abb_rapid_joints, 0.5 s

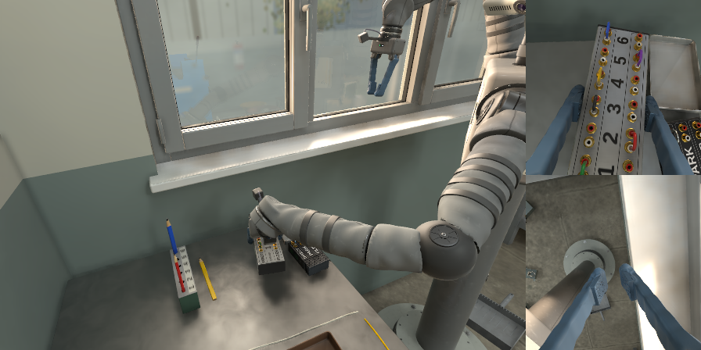R joints 167 2 -137 106 -27 67 149, 390 26 1212, 9 13 -99, 85 -53 0, 18. L joints 16 66 -19 82 120 -70 143, 553 483 845, 44 -47 -76, -73 -69 0, 74. Camera 137 1042 1428, 52 -71 -47, -82 -57 -5
T_ROB_R: MoveAbsJ [167.1,1.6,-137.5,106.2,-27.2,66.6,149.2], vmax, fine, tool0;
T_ROB_R: g_MoveTo 17.8;
T_ROB_L: MoveAbsJ [15.8,66.3,-18.7,82.4,119.7,-70.3,142.8], vmax, fine, tool0;
T_ROB_L: g_MoveTo 74.5;

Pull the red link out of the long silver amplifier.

T_ROB_R: MoveAbsJ [167.1,1.6,-137.5,106.2,-27.1,66.6,149.2], vmax, fine, tool0;
T_ROB_L: MoveAbsJ [17.5,74.9,-17.9,95.4,132.0,-80.6,144.1], vmax, fine, tool0;
T_ROB_L: g_MoveTo 64.6;
